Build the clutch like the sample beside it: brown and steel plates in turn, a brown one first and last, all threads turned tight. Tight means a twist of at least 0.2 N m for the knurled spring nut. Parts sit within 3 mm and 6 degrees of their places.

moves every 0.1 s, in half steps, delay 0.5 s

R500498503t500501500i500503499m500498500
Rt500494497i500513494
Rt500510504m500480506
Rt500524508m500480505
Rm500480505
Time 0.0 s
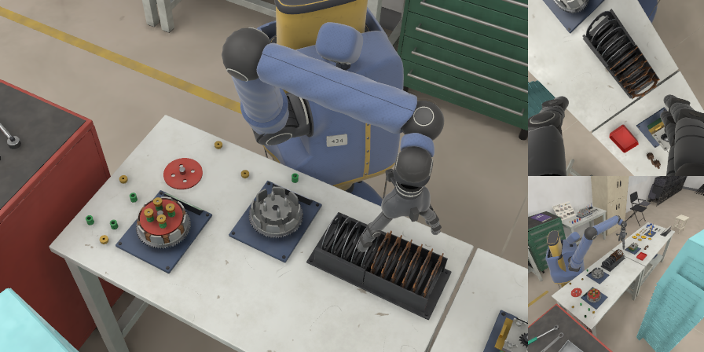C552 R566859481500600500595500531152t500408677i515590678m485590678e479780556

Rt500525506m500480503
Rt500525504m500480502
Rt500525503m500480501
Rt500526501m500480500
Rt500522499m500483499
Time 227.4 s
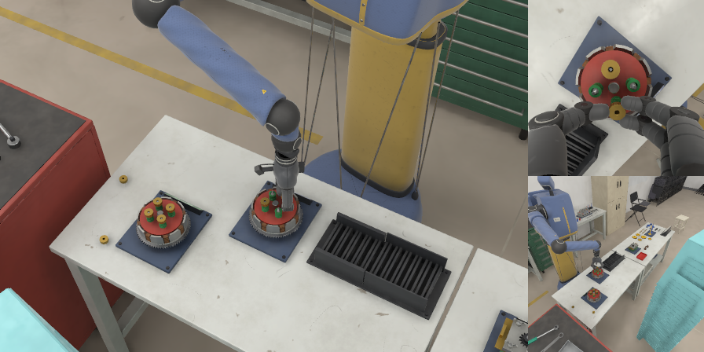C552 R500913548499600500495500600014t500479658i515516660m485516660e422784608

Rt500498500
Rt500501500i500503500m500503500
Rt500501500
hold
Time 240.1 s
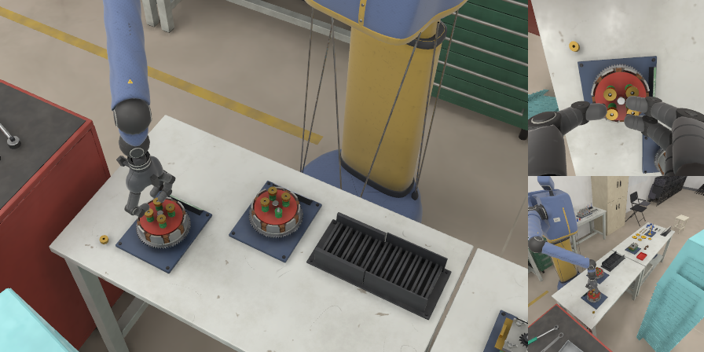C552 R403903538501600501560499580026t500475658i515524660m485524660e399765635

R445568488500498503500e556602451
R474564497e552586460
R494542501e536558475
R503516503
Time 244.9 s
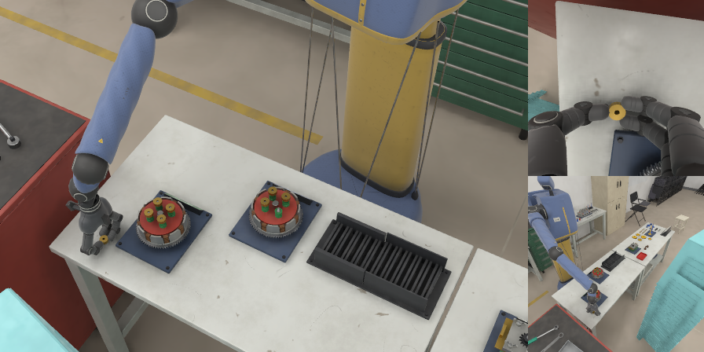C552 R366939532500600500546500589015t500479657i515517659m485517660e419799616

R569406508501506498500m500494497
R590414507501512498500t500507497i500494497
R607426506501520498500m500494497
R616440508501530498500e486470517
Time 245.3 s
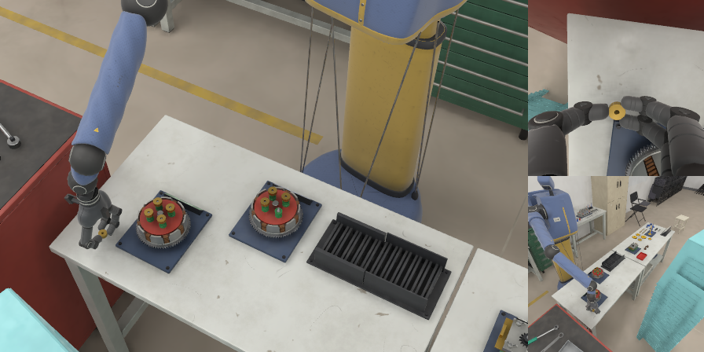C552 R368929532499600499546501589015t500479658i515516660m485516660e413792620

R621450507501536498500e492480509
R624460507503540497500
R629466508503542497500
R629474508501542498500
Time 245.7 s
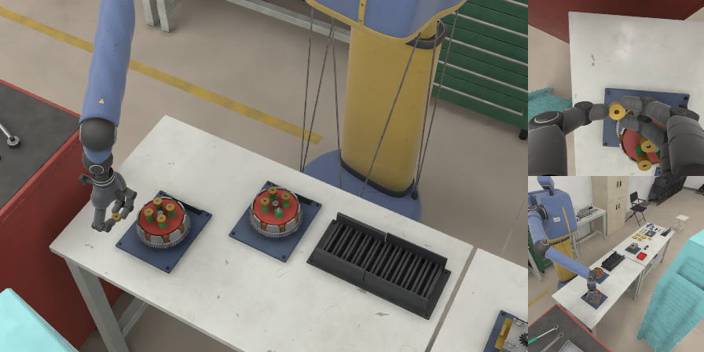C552 R383910533499600499551502586014t500479658i515516660m485516660e403775630

R630480506501542498500
R633484506501542498500e516516477
R630490509501540498500e518518476
R629492508501540498500e521520471
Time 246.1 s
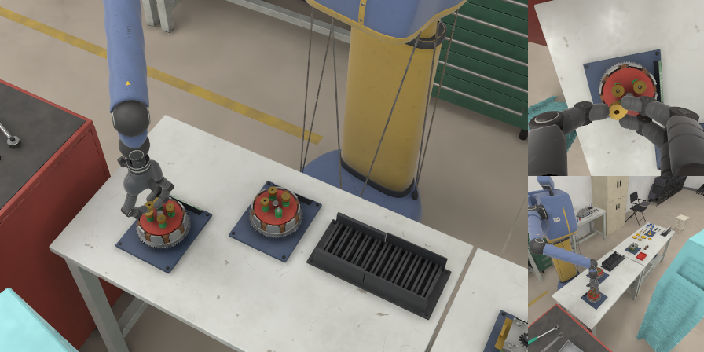C552 R409900535499600499573501569014t500479658i515516660m485516660e399769634

R629498508501540498500e530498457
R628500505501540498500e536496450
R630506506501534498500e539516449
R627514509501526498500e542514449
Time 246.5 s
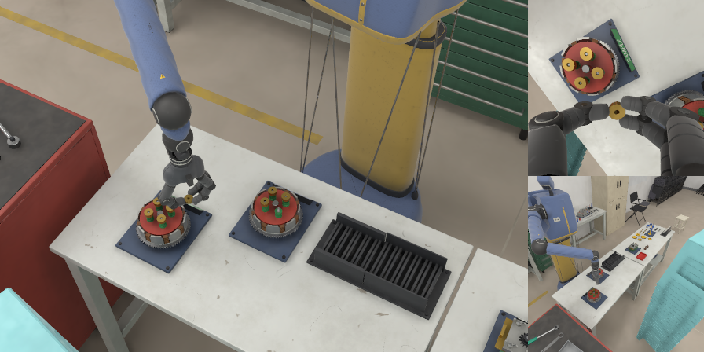C552 R436896536499600499590502543014t500479658i515516660m485516660e401771632

R620520509501516498500e550502443
R613528508e550510446
R591536506e543530458
R559540504498500499500e526540478
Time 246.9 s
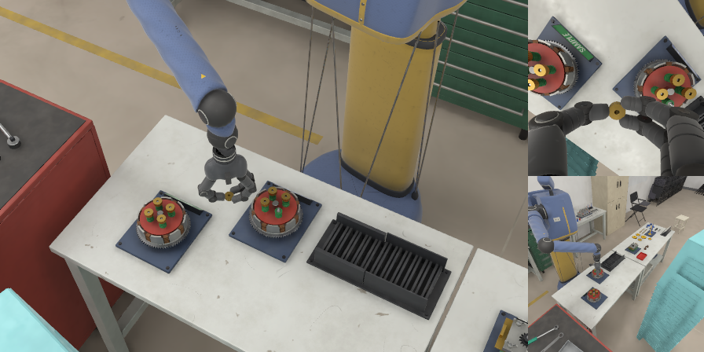C552 R464897538499600499599501514014t500479658i515516660m485516660e407772623

R530528501e513526490
hold
hold
R503496500
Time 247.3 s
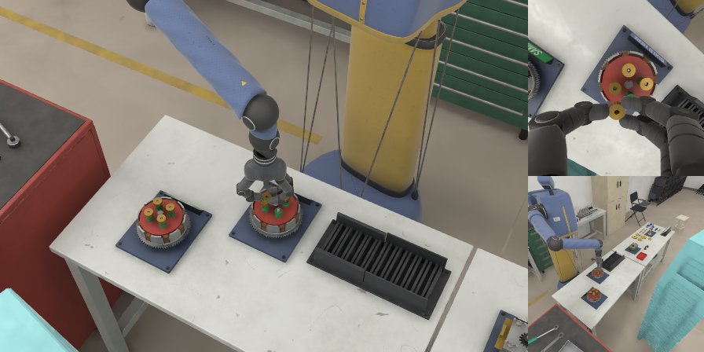C552 R489903540499600500600501504014t500479658i515516660m485516660e418774611

hold
hold
hold
R501498498
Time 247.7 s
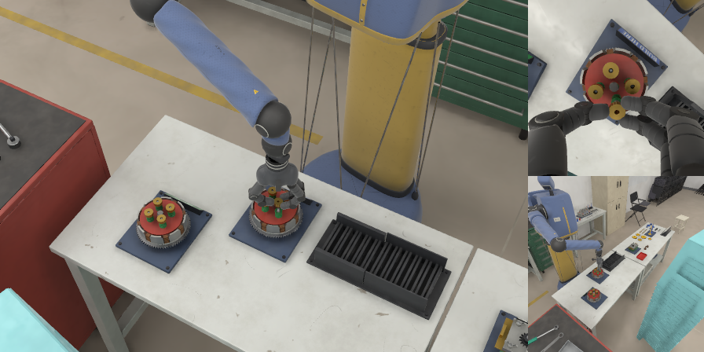C552 R494908540500600499600500504014t500479658i515516660m485516660e422779608

hold
R501498498
hold
hold
R504508501503500500500
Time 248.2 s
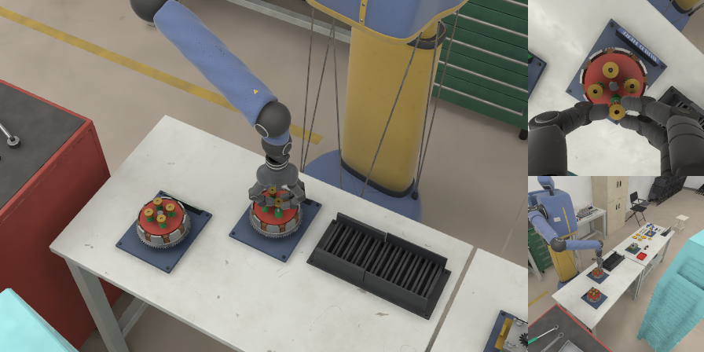C552 R494908540500600499600500504014t500479658i515516660m485516660e422779608

R506520499
R504522498
R503516500
R502508501
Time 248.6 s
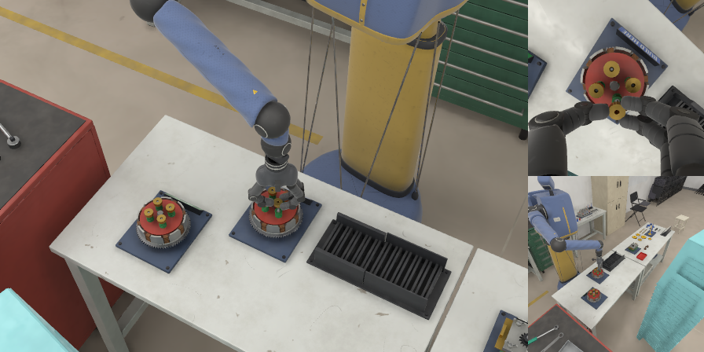C552 R494908539500600499600500504014t500479658i515516660m485516660e422779608

hold
hold
Rt500504499i500497499m500497499
Rt500499500i500499500m500499500
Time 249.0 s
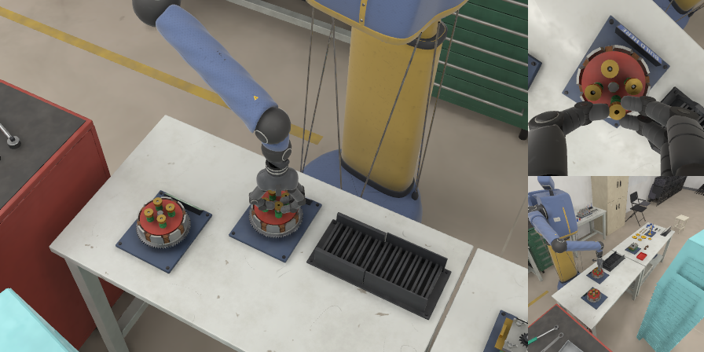C552 R494912539500600501600500504014t500479658i515516660m485516660e423782607

Rt500498500i500501500m500501500
Rt500498500i500503500m500503500
Rt500497500i500505500m500504500
Rt500496500i500507500m500507499
Rt500497499i500508500
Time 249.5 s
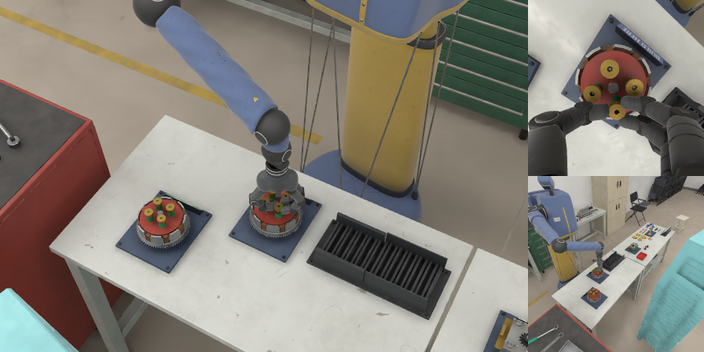C552 R494913539500600501600500504014t500479659i515516660m485516660e423782607

Rt500500499i500507501m500503500
Rt500501500i500506502m500501500
Ri500505502
R503486503
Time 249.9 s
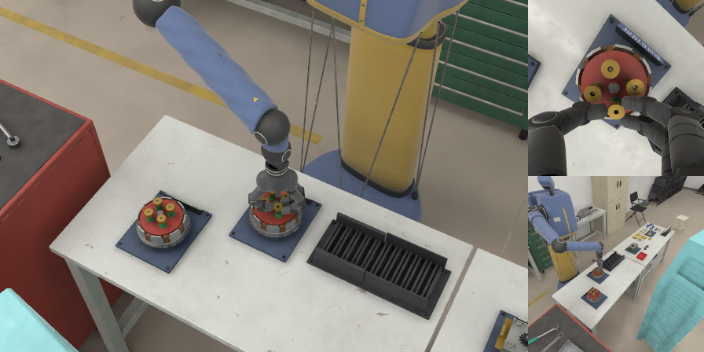C552 R494913539500600501600500504020t500476659i515518659m485519661e423782607

R503466503
R503452500i500500501
R503450500i500497500
R503462500
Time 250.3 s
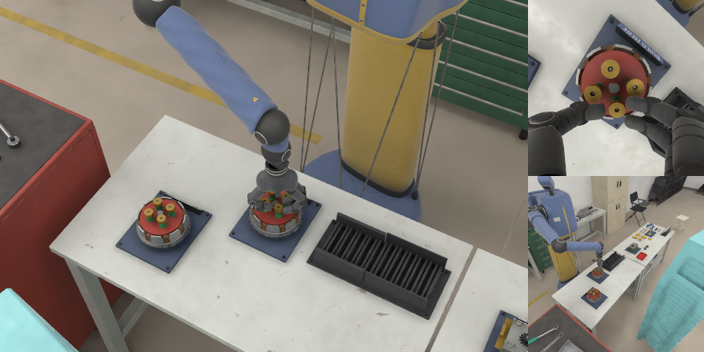C552 R494913539500600501600500504027t500474658i515524659m485524660e423782607

hold
R503494500
R503498500
hold
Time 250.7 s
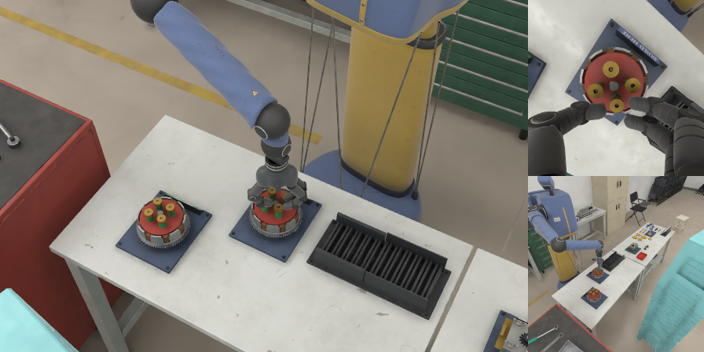C552 R494907539500600500600500504028t500474659i515527661m485524660e422779608

Rt500496503i500503502m500504503
Rt500475512i500525512m500525512
Rt500441512i500560513m500560513
Rt500425500i500576502m500574503
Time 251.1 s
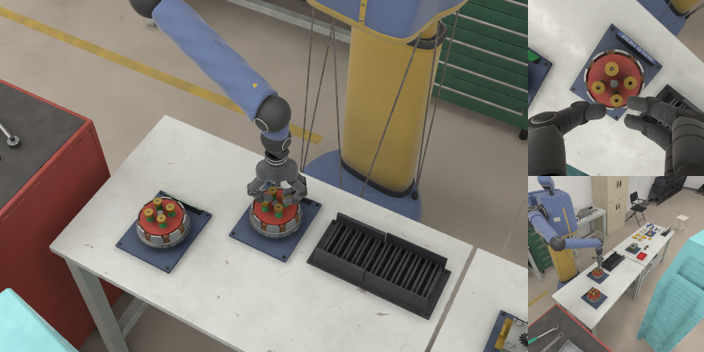C552 R494902539500600500600500504027t500474659i515524661m485524660e421776608

Rt500436487i500566488m500567488
Ri500538485
Ri500518490m500518490
Rt500493495
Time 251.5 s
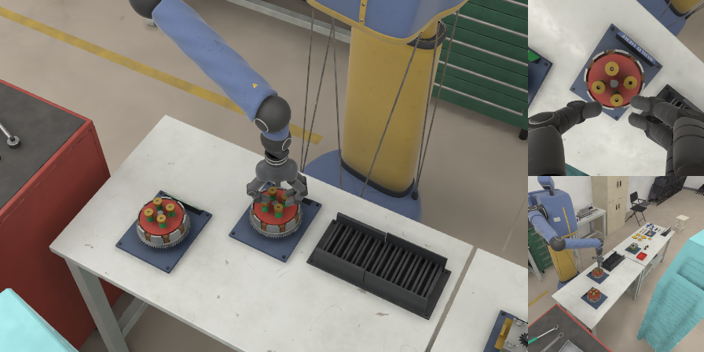C552 R494902539500600500600500504057t500459668i515539669m485539669e421776608

Rm500503498
R511500509500494500500
R522502524501482498500
R532504537501466498500e501496498
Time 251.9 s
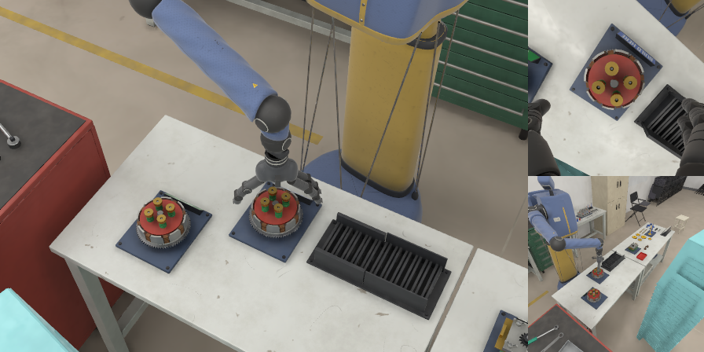C552 R494902539500600500600500504152t500386660i515614663m485614663e421776608

R535504542501448498500e505488494
R540504543501432496500e506484492
R541504547501426496500
R540504546503426497500
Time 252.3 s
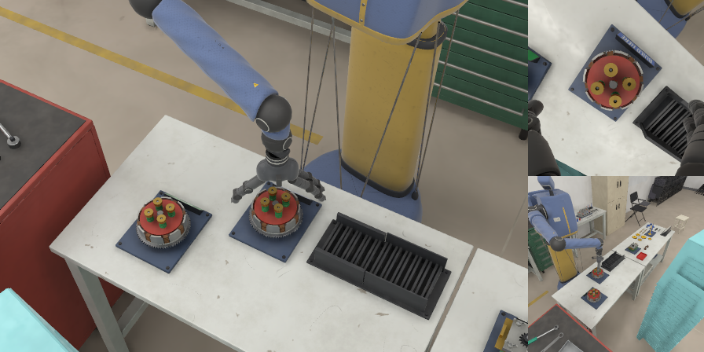C552 R495902541501600501600499508152t500381656i515619660m485619660e421776608

R538504545503430497500
R535506539503444497500
R530510536503462497500
R522510526501480498500
